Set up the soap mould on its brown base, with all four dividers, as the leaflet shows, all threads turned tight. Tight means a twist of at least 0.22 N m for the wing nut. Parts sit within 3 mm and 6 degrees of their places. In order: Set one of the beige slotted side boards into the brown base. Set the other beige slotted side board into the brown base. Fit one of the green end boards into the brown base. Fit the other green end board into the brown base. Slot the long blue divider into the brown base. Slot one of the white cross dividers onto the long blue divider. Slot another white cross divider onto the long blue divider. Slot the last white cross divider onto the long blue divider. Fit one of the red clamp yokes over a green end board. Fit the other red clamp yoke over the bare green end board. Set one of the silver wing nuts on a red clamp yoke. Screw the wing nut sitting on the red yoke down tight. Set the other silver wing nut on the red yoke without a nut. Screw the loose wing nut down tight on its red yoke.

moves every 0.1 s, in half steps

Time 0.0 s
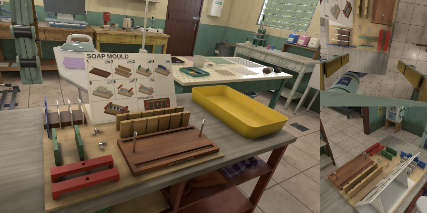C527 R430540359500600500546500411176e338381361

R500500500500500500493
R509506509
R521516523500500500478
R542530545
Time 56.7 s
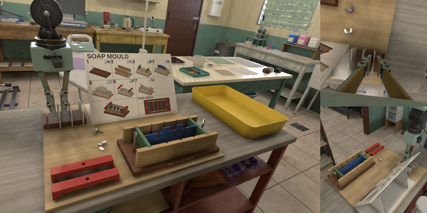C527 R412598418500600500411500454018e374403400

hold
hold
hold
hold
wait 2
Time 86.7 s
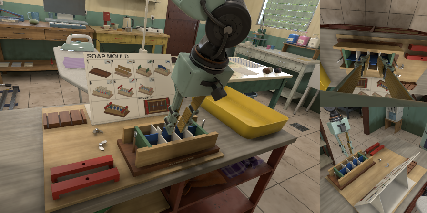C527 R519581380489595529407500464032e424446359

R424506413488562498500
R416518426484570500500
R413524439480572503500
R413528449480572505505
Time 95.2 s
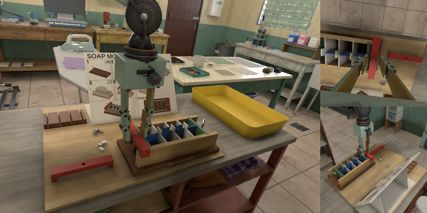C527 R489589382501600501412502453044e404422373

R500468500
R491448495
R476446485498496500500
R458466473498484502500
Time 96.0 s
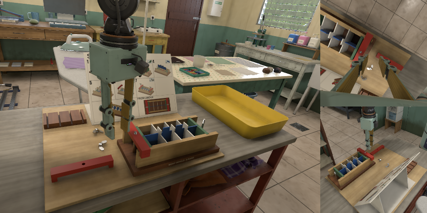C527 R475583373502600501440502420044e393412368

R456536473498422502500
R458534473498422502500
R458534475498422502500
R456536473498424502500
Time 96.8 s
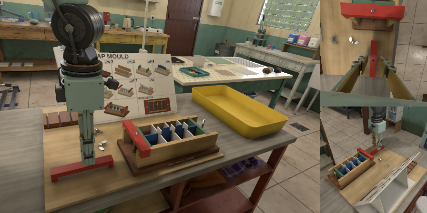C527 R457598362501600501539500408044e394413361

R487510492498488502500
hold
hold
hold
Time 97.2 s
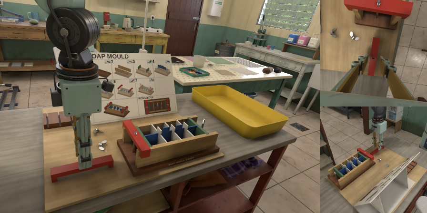C527 R455600360500600500547500412044e395413361

R500514502
R498526502
R500532500
R500526500
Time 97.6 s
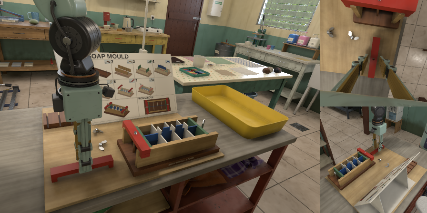C527 R454604360500600500547500412044e398416361

R500514500
R500506500
hold
R500500500500500500475
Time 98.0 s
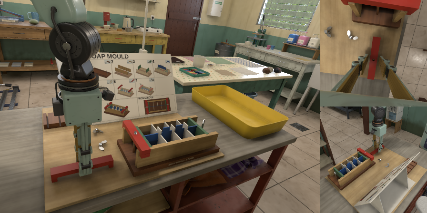C527 R454606360500600500547500412044e399418361

hold
hold
hold
hold
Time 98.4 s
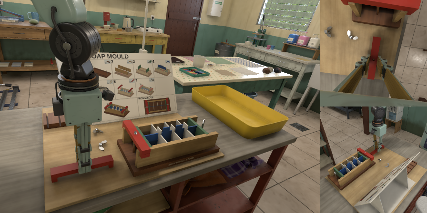C527 R454606360500600500547500412027e399417361

hold
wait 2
R500474500
R500442500
R498408500
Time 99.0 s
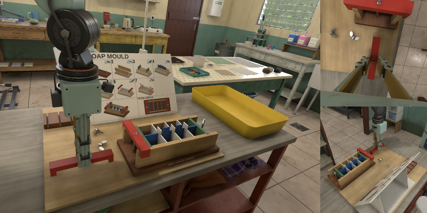C527 R454598360500600500547500412027e395414361

R504392501
R513388508
R530398516500502502500
R561426532498512502500
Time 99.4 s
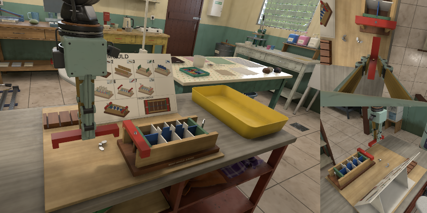C527 R459575363501600500545500411027e381403362

R587456547500524502500
R604486559500538502500
R609502560500546500500
R611510562501554496500
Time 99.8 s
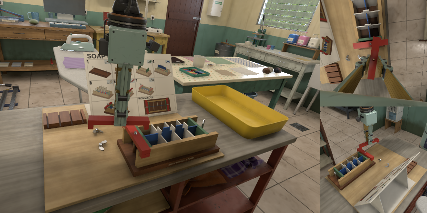C527 R480572375497600499517499401027e390410368

R609512560501558494500
R609512560501562494500
R609512560501566494500
R609514560501568494500
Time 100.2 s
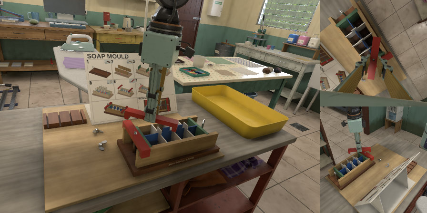C527 R503574387497600499470498405027e405424375

R609514560501566494500
R611514562501564494500
R611514562501562494500
R611514560501558494500
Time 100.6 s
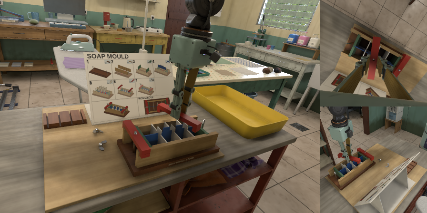C527 R524575399497600499433498426027e419442383

R609516560501552494500
R600518556501540494500
R591520551501530494500
R574524541501520494500
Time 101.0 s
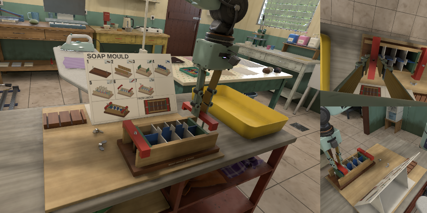C527 R545578410498600499414498450027e433468389

R554530531
R533526518
R515514508
hold
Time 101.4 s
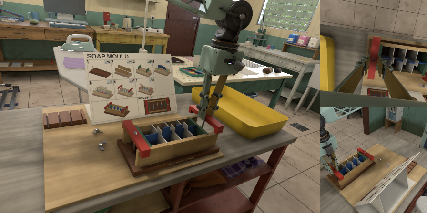C527 R552583415499600499412499453027e438481392

hold
hold
hold
R500504500502500500500
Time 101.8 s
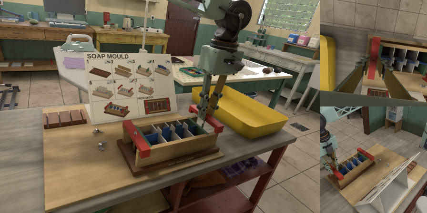C527 R552582415500600500412500453027e438480392

R500508500
R500510500
R500510500
R500510500
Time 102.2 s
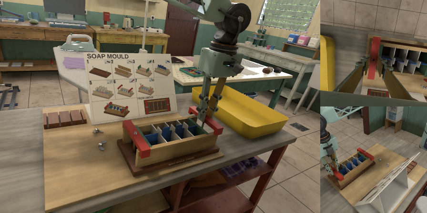C527 R552585415500600500412500453027e438480392

R500510500
R500510500
R500510500
R500510500
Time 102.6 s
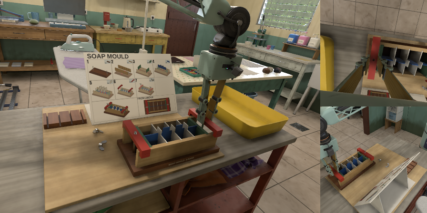C527 R552587415500600500412500453027e438481392

R500510500
R500510500
R500510500
R500508500
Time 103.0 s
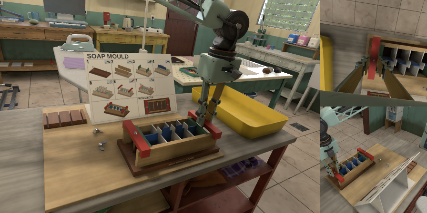C527 R552589415500600500412500453027e439481392

R500506500
hold
hold
R500502500500500500517
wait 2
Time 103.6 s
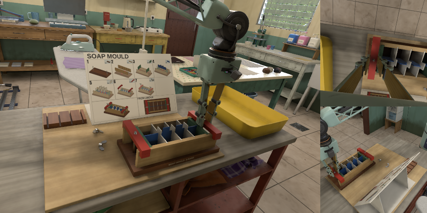C527 R552589415500600500412500453029e439482392

hold
hold
hold
R500494502
R498472502
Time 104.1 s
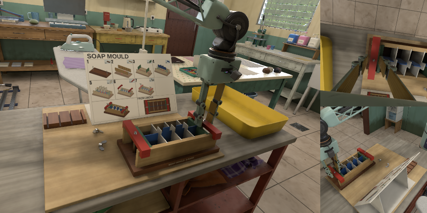C527 R552589415500600501412500453044e439482392

R490450503500500502504
R459442511501498506500
R428454521503492510506
R399468527508488513500
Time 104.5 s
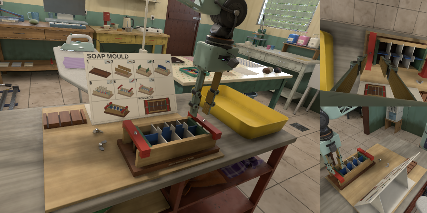C527 R547580417498600501412499452051e434470392

R385486527512484517500
R378506520516484518500
R377516512519484520500
R377524500523486521500
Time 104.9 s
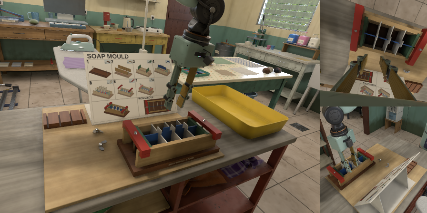C527 R519579422488599511419496441051e423450390

R378530494525490519503
R379534483525492519500
R381536481524494517504
R386542477524498517500
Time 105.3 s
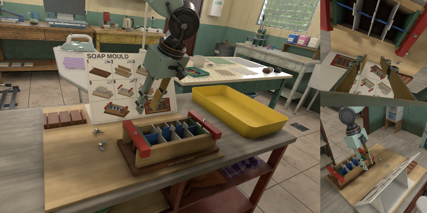C527 R493586420477594526424499436054e417439382

R386544473522500515500
R387544470520500514500
R385542471518502514500
R391542472514504514500
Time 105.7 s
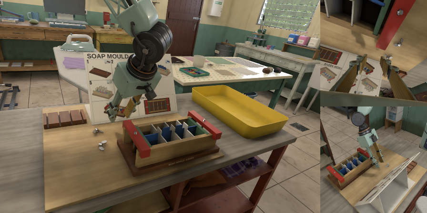C527 R471594415472588538423503436055e414434373

R404538474510504515500
R427528481506502513500
R454518488503500510500
R479510495
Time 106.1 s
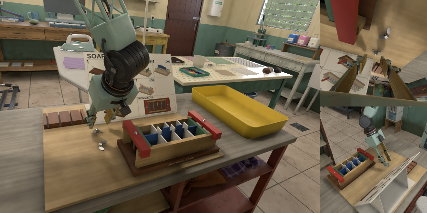C527 R452602410467582546420502439054e414434368

R494504497499498504500
hold
hold
R500518500500498502500
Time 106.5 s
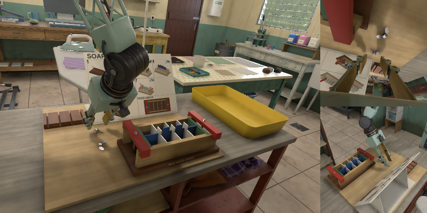C527 R451602410465582545421500439054e415435368

R500534500
R502542500
R500532500
R502518500
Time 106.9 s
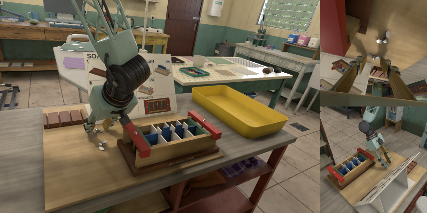C527 R451609410464582545422500438054e419440368

hold
R500506500
hold
hold
R500504500
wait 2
R500506500498500500490
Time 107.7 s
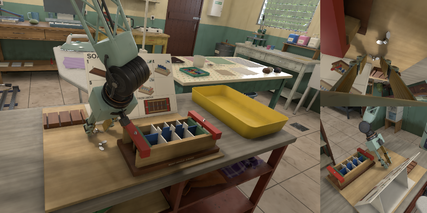C527 R451610410464582545422500438054e419440368

R500508500498500500490
R500508500500500500490
hold
R500508500498500500490
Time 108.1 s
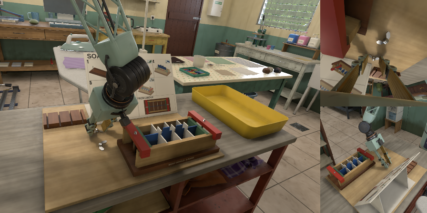C527 R452610409464581545422500438045e420441368

hold
hold
R500508500500502500500
hold
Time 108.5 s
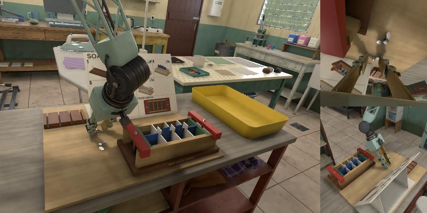C527 R452610410464582545422500438042e419440368

hold
R500502500498500500494
R502482502
R509458505498498498500
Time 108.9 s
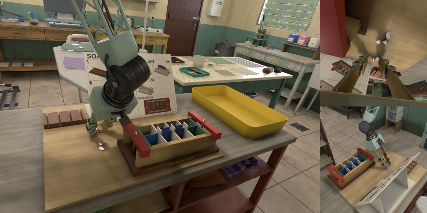C527 R452609410464582545421500438041e419439368

R535438518495494493500
R565438532490490487500
R584452543476484487500
R595466546466480486500
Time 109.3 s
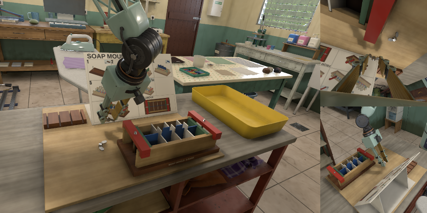C527 R464596415467588536426500433041e414434376

R596476542460482485500
R593482530457488483500
R587484521455492480500
R582484513452494476500
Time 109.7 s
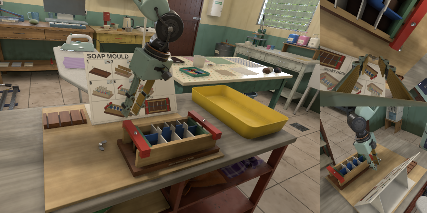C527 R483591422473596505432485428041e414439394

R582482510452498474500
R581484506452500472500
R581484502451502468500
R579482500453502466500
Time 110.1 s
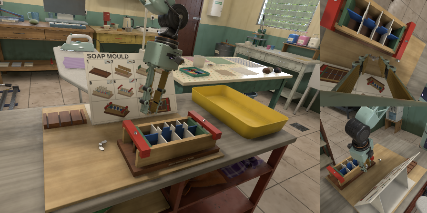C527 R501588423489596474428474435041e415445409

R583482499455502462500
R584482497454504460500
R588482495456504455500
R592480494460502453500
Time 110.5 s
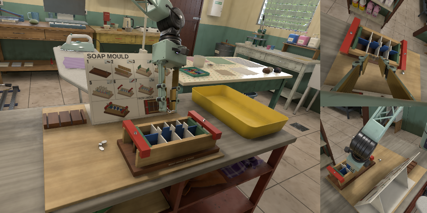C527 R518583422511584447419476446041e416455422

R600480493463502448500
R608482492467502448500
R606494494474502453500
R596506494483500462500
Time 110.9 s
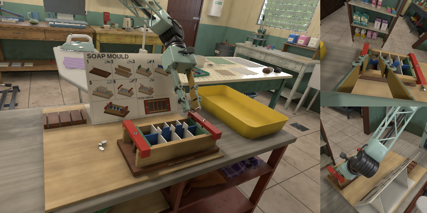C527 R540580420531564430412493454041e421471431

R568524495491498477500
R538534497
R516524500
R504510499
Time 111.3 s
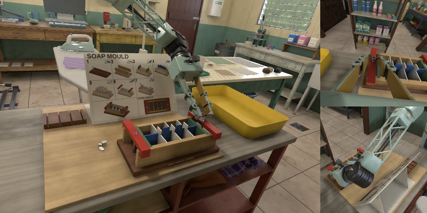C527 R550584419536558427411499454041e425483432

R500500500500498498500
hold
hold
R498502500
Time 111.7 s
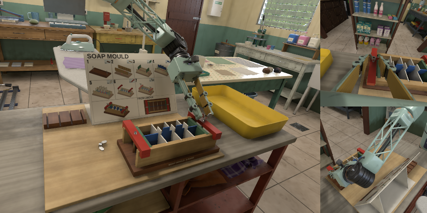C527 R550585419538558428412500453041e425482432

R498504500
R498506502
R500506502
R500506500
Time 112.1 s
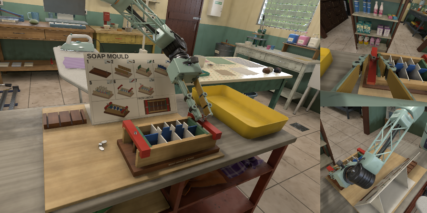C527 R550586420538557428412500453041e425483432

R500506498
R500506500
R500504500
R500502500
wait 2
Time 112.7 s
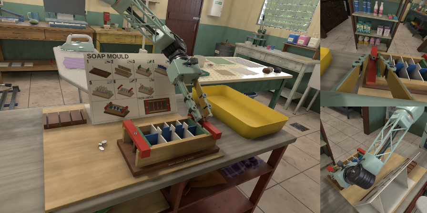C527 R550587419538557428412500453041e425483433

R500502500502500500513
hold
hold
hold
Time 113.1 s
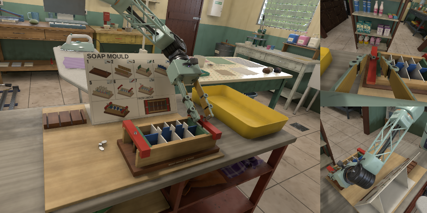C527 R550587419538558428412500453055e425483432

R500486500
R500462500
R502436500500500500482
R502420498502500500500
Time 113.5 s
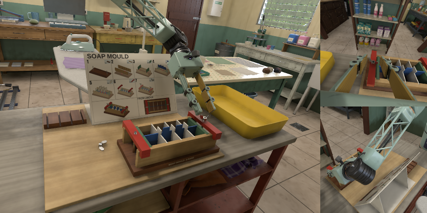C527 R550580419539558428412501453053e423478432

R501432496506494511481
R501458494508488531500
R503484494512482543497
R505498493514476547500
